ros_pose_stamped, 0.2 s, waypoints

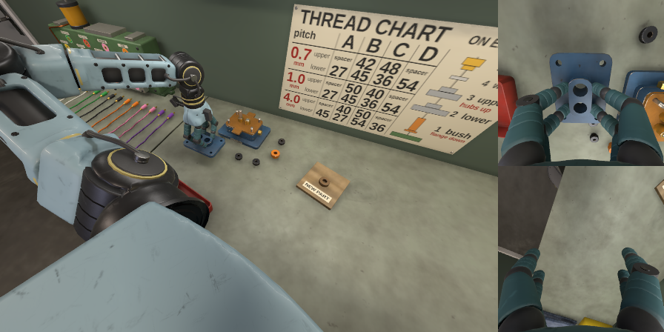R 376 -248 270, -1 0 -100, 66 75 -1, 112, tips 19 -66 131, 19 66 131, -19 66 131, -19 -66 131. L 301 487 78, 0 0 -100, 95 31 0, 27, tips 18 21 130, 19 -23 131, -19 -22 131, -19 21 131. Base. Head 47 52. Camera 103 57 513, 42 44 -79, 73 -68 0
right_pose: {position: {x: 0.3756, y: -0.2484, z: 0.2698}, orientation: {x: -0.350, y: -0.937, z: 0.001, w: 0.007}}
right_gripper: {position: 0.1117}
right_thumb: {thumb_x: 0.0186, thumb_y: -0.0659, thumb_z: 0.1311}
right_index: {index_x: 0.0186, index_y: 0.0657, index_z: 0.1312}
right_middle: {middle_x: -0.0186, middle_y: 0.0657, middle_z: 0.1312}
right_ring: {ring_x: -0.0186, ring_y: -0.0657, ring_z: 0.1312}
left_pose: {position: {x: 0.3015, y: 0.4868, z: 0.0775}, orientation: {x: -0.586, y: -0.810, z: 0.000, w: 0.001}}
left_gripper: {position: 0.0272}
left_thumb: {thumb_x: 0.0184, thumb_y: 0.0207, thumb_z: 0.1300}
left_index: {index_x: 0.0186, index_y: -0.0227, index_z: 0.1309}
left_middle: {middle_x: -0.0186, middle_y: -0.0223, middle_z: 0.1309}
left_ring: {ring_x: -0.0186, ring_y: 0.0206, ring_z: 0.1309}
base: {forward: 0.0000, left: 0.0000, turn_left: 0.000}
head: {pan: 0.816, tilt: 0.916}

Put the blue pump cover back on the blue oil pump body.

right_pose: {position: {x: 0.3759, y: -0.2491, z: 0.2694}, orientation: {x: -0.355, y: -0.935, z: 0.001, w: 0.004}}
left_pose: {position: {x: 0.3936, y: 0.4826, z: 0.1475}, orientation: {x: -0.586, y: -0.810, z: 0.001, w: 0.001}}
left_gripper: {position: 0.0124}
left_thumb: {thumb_x: 0.0183, thumb_y: -0.0034, thumb_z: 0.1184}
left_index: {index_x: 0.0186, index_y: 0.0154, index_z: 0.1103}
left_middle: {middle_x: -0.0186, middle_y: 0.0155, middle_z: 0.1103}
left_ring: {ring_x: -0.0186, ring_y: -0.0166, ring_z: 0.1095}
base: {forward: -0.0001, left: -0.0003, turn_left: 0.000}
